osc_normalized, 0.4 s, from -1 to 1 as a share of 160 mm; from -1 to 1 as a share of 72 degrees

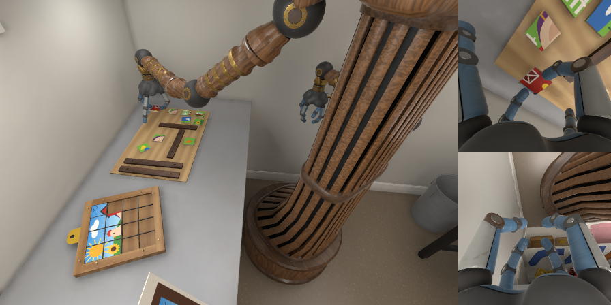R 266 -242 23, 0 0 -100, 1 100 0, 50, tips 0 -35 178, 35 0 179, 0 35 179, -35 0 179. L 768 480 61, 1 0 -100, -70 -71 -1, 45, tips 0 33 163, 135 0 166, 0 -31 163, -134 0 166. Base. Camera -362 755 785, 59 -41 -70, -56 -83 2

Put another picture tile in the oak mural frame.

[-0.001, 0.002, 0.001, 0.000, 0.000, 0.000, 0.50, 0.000, 0.000, 0.000, 0.000, 0.000, 0.000, 0.000, 0.000, 0.000, 0.000, 0.000, 0.000, -0.582, 0.420, 0.028, 0.001, 0.001, -0.163, 0.57, 0.000, 0.000, 0.000, 0.004, 0.000, -0.006, 0.000, 0.000, 0.000, -0.007, 0.000, -0.007, 0.000, 0.000, 0.000]
